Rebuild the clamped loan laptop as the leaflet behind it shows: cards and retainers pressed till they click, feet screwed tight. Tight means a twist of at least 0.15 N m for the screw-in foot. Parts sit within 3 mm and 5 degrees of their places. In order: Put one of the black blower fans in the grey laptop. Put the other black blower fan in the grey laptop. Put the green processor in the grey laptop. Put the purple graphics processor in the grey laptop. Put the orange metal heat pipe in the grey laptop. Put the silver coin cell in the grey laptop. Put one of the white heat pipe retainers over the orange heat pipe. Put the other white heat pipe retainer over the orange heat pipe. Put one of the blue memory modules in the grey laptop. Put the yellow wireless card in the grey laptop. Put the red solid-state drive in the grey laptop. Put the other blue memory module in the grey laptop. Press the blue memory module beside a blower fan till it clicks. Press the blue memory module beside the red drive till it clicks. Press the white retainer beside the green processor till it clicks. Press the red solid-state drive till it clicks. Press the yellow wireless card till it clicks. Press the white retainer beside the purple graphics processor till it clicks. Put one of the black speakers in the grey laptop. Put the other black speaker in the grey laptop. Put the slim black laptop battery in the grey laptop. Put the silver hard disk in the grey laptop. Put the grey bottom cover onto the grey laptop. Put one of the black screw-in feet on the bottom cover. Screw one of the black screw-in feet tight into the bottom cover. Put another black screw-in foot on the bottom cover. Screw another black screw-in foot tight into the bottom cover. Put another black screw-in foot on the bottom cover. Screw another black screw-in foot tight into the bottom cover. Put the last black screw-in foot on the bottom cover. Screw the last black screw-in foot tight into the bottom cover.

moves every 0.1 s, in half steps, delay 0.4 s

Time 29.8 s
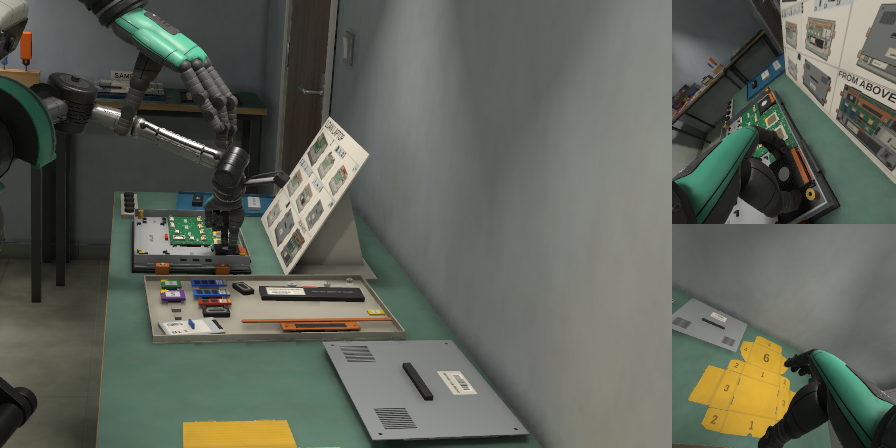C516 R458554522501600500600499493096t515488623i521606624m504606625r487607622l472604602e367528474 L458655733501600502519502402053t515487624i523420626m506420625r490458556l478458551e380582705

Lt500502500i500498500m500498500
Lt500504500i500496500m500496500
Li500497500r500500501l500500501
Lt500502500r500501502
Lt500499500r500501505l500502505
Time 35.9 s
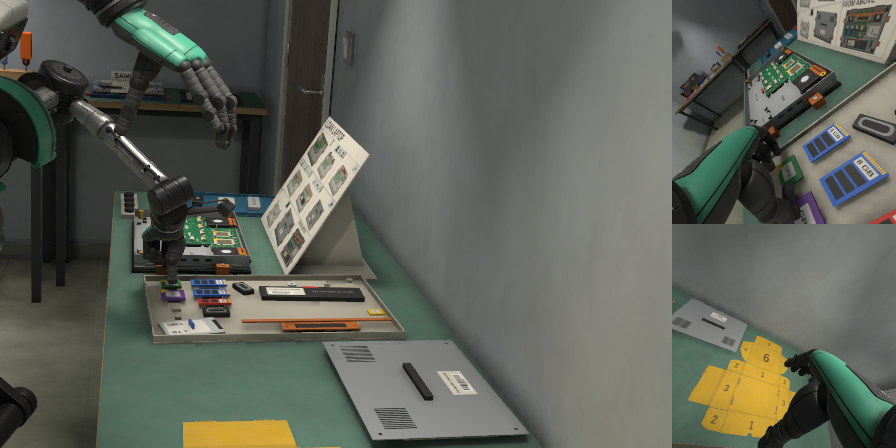C516 R458554522501600500600499493096t515488623i521606624m504606625r487607622l472604602e367528474 L435659689500600501522501402026t516482607i516424608m506456574r490459566l479461559e375577705

L496516501
L498516501
L499512502500498500500
hold
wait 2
L499500498t501495500i501505500
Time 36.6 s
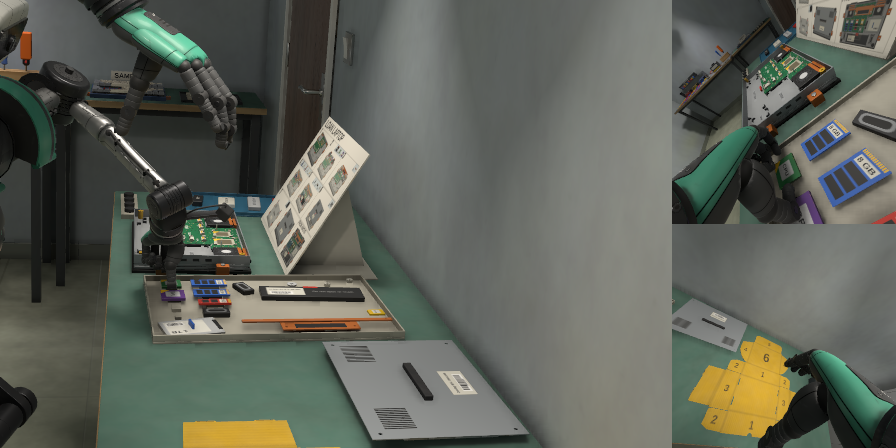C516 R458554522501600500600499493096t515488623i521606624m504606625r487607622l472604602e367528474 L434662689500600501522501402027t516482607i516424608m506456574r490459566l479461559e376578705

hold
L501500498i501505500
Li500505500
Li500505500
Lt500503499i500501499
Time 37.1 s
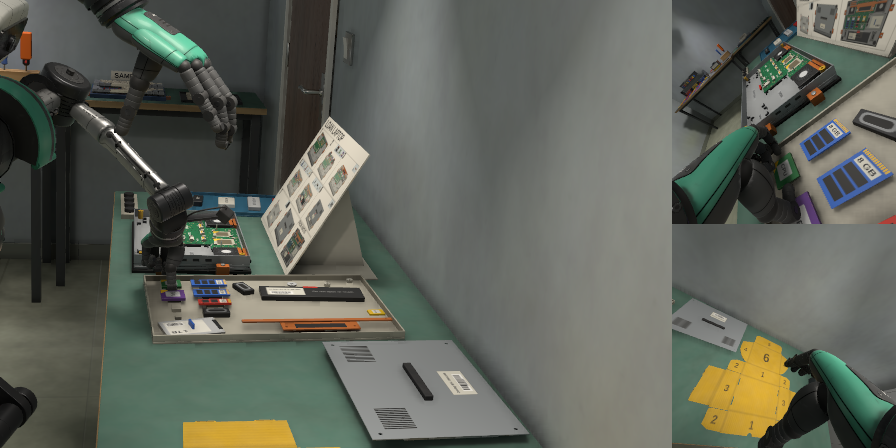C516 R458554522501600500600499493096t515488623i521606624m504606625r487607622l472604602e367528474 L434663689500600501523501403027t516482607i516424608m506456574r490459566l479461559e376578705

Lt500500499i501502499m500500499r500500499l500500499
Lt500498499i501502499m500500497r500500497l500500497
Lt500496499i501505499
Li500505499m500500497r500500497
L500496500m501500497r499500497l500500498
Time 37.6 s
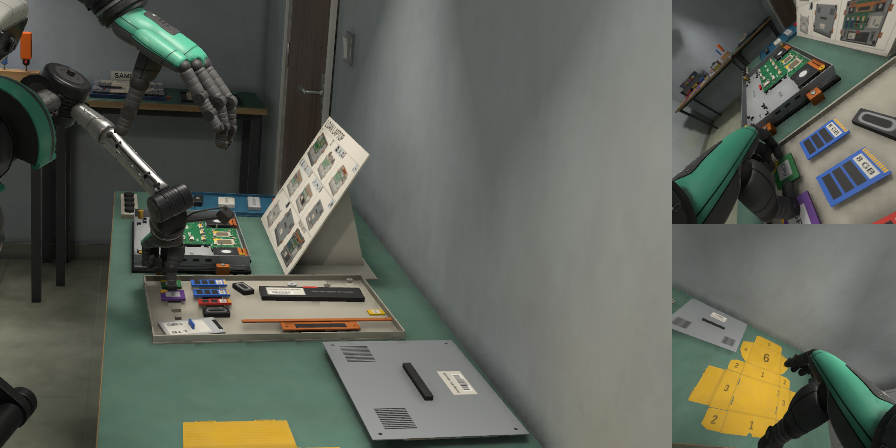C516 R458554522501600500600499493096t515488623i521606624m504606625r487607622l472604602e367528474 L434663689500600501523501403020t517479607i517431608m506456574r490459566l479461559e376578705

L500492500m501500497l501499498
L500486500m500500497r500500497l501499498
L500478500m500500497r500499497l500499498
L499468502
L501460511m500499498l500499498
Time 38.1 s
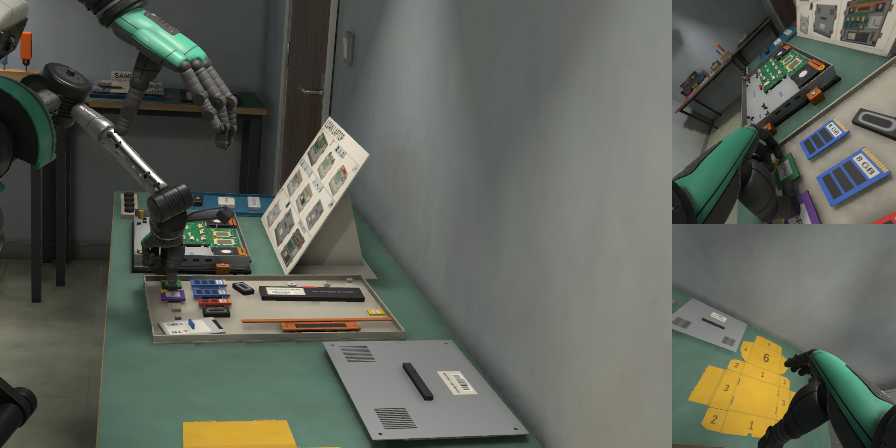C516 R458554522501600500600499493096t515488623i521606624m504606625r487607622l472604602e367528474 L434662689500600501523501403020t517478607i517430608m506456570r490460562l479461556e376578705

L506456537500502500500
L512460568m500499498r500499499
L518474599
L524490621500502500500
L525498632
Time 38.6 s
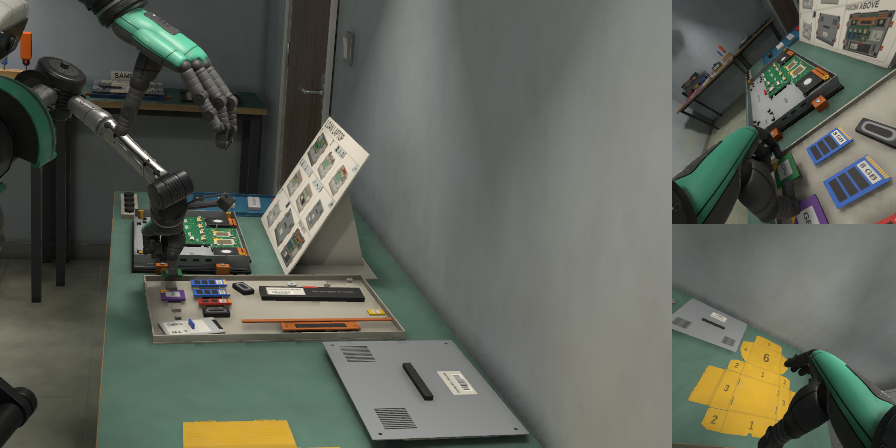C516 R458554522501600500600499493096t515488623i521606624m504606625r487607622l472604602e367528474 L434656690500600501523501403020t517478607i517430608m507456566r490459559l478459553e374575705

L525500634500502500500e498506501
L524498636
L524498636502502499500
L525500634502502499500
L526502630
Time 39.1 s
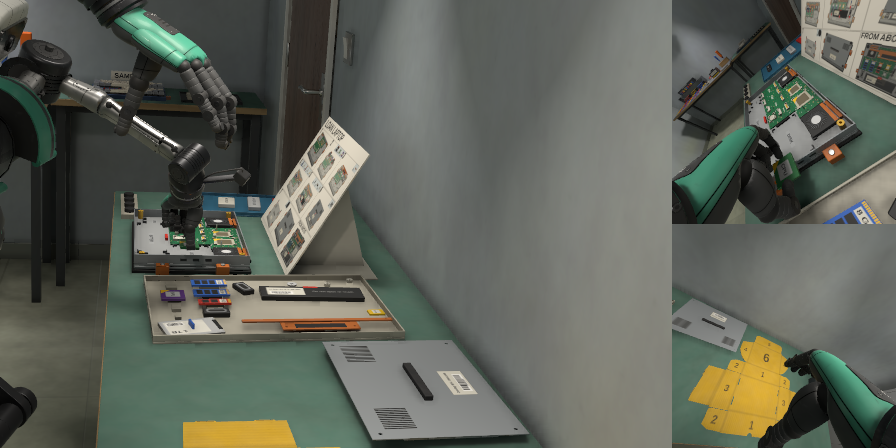C516 R458554522501600500600499493096t515488623i521606624m504606625r487607622l472604602e367528474 L440650716500600500521501402020t517478607i517430608m506455564r490458558l479459552e368568704

L523506617502502501500
L518510597
L513518566502502499500
L508522540
L503520518
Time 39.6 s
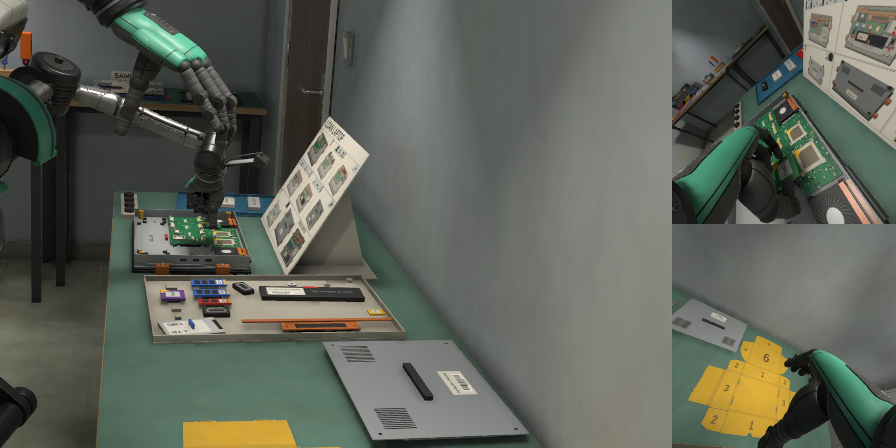C516 R458554522501600500600499493096t515488623i521606624m504606625r487607622l472604602e367528474 L446650752499600500520500402020t517478607i517430608m506455564r490458558l479459552e373575705

L501512504
Lt498498499i501506497
hold
L500500500
hold
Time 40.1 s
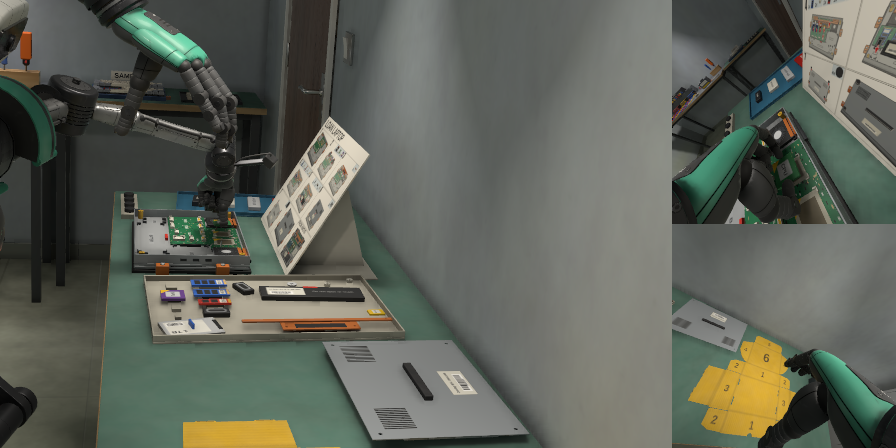C516 R458554522501600500600499493096t515488623i521606624m504606625r487607622l472604602e367528474 L449654768499600500519500402020t517478607i517430608m506455564r490458558l479459552e381583705

hold
hold
L501506502501500498500
L501514504501498496500
L499518502
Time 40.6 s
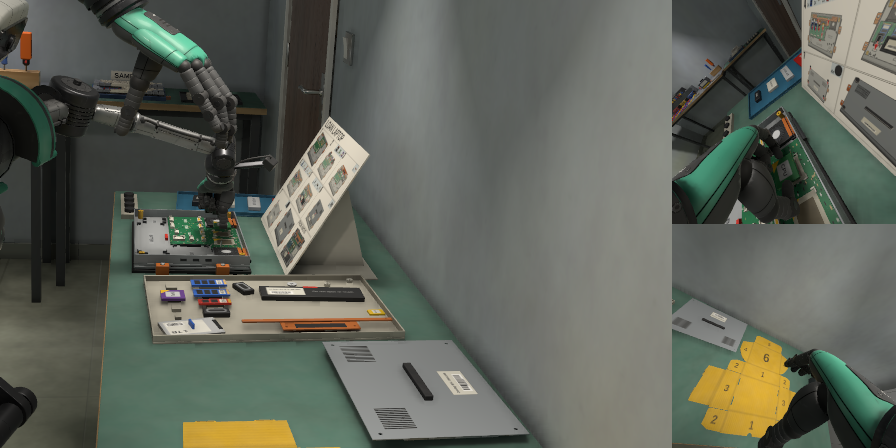C516 R458554522501600500600499493096t515488623i521606624m504606625r487607622l472604602e367528474 L450655768500600501519501402021t516478607i517430608m506455564r490458558l479459552e381584705

L499516502499498496500
L499512502
L498508499t500498499i501504499
Lt500499500i500501500
Lt500501500i500499500
Li500498500
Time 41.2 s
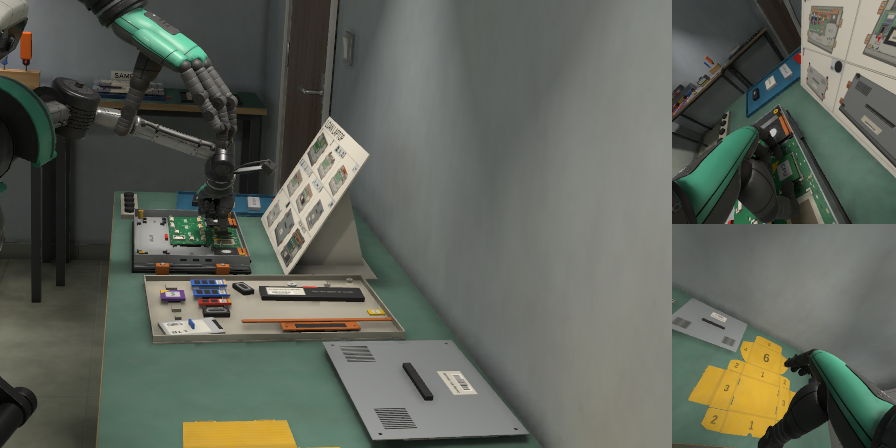C516 R458554522501600500600499493096t515488623i521606624m504606625r487607622l472604602e367528474 L450658768502600501520500402021t516478607i517431608m506455564r490458558l479459552e381584705

Lt500503500i500497500
Lt499506500i499493500m500501504r500500502l500501502
Lt499505500m500501507r500500504l500500503
Lt500503500m500501507r500501503l500500504
Lm500500506l500500503
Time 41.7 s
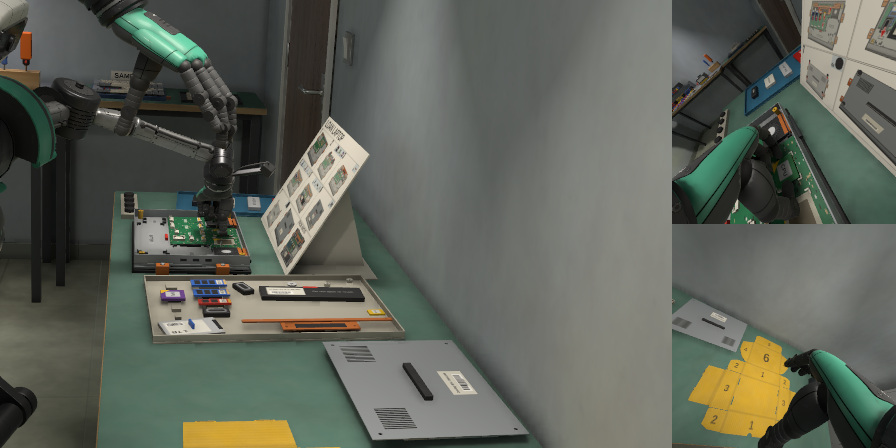C516 R458554522501600500600499493096t515488623i521606624m504606625r487607622l472604602e367528474 L450659768503600501520500402022t516479607i517430608m506455564r490458558l479459552e381585705

Lr500500502
Lr500500503l500500502
Lm500500501r500500502l500500501
Lt500499500r500500502l500501501
L501500498r500500502
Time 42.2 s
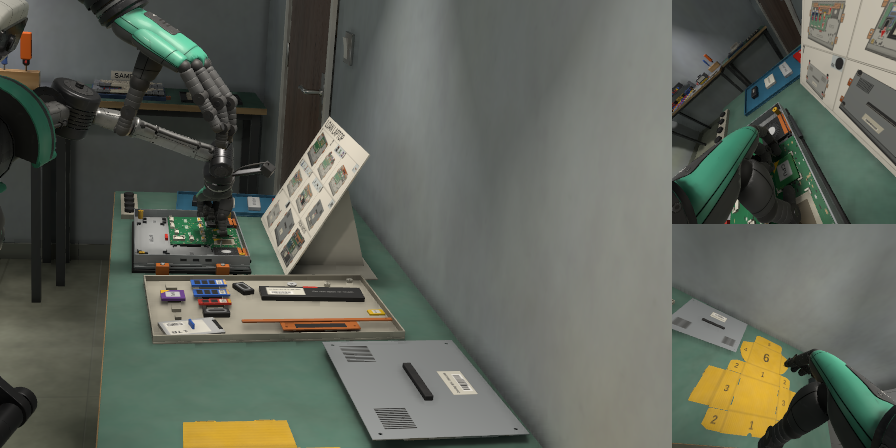C516 R458554522501600500600499493096t515488623i521606624m504606625r487607622l472604602e367528474 L450659768503600501520500402030t516484607i516423608m506456572r490459561l478459556e381585705

hold
L501500498r500501501l501500501
Lr500501501l501500501
hold
Ll500501501
